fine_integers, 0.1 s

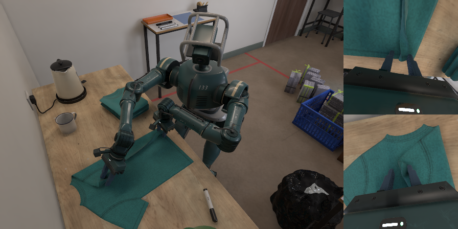R 714 -68 911, 53 -17 -83, -30 -95 0, 36. L 357 -35 908, -6 -21 -98, -29 -93 22, 36. Base. Camera 999 464 1767, -61 -42 -67, -56 83 0
71418,-6800,91131,28892,-4457,8859,3626,35723,-3525,90849,28904,-4421,-481,3570,0,0,0

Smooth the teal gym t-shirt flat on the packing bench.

71579,-6327,91030,28889,-4459,8872,3626,35835,-3198,90773,30180,-4623,-145,3570,-17,2,0
